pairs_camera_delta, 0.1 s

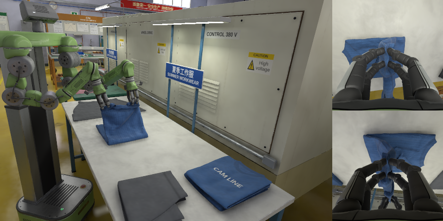R -399 -27 1374, 22 91 35, -51 -20 84, 1, tips 19 -8 146, 18 10 146, -18 5 146, -18 -11 146. L -224 -55 1478, 15 95 26, 51 15 -85, 1, tips 18 4 146, 18 -13 147, -18 -11 148, -18 7 147. Base. Camera 667, 5 -94 -33

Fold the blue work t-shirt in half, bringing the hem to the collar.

R: position x=-3 y=+2 z=+4 rotation rx=-0.2 ry=-0.1 rz=+0.2 grip=-1 thumb thumb_x=+0 thumb_y=+26 thumb_z=-16 index index_x=+0 index_y=-38 index_z=-25 middle middle_x=+0 middle_y=-35 middle_z=-25 ring ring_x=+0 ring_y=+36 ring_z=-23 | L: position x=-3 y=+2 z=+4 grip=-1 thumb thumb_x=+0 thumb_y=-26 thumb_z=-17 index index_x=+0 index_y=+39 index_z=-25 middle middle_x=+0 middle_y=+40 middle_z=-27 ring ring_x=+0 ring_y=-39 ring_z=-27 | base forward=+0 left=+0 turn_left=+0.0
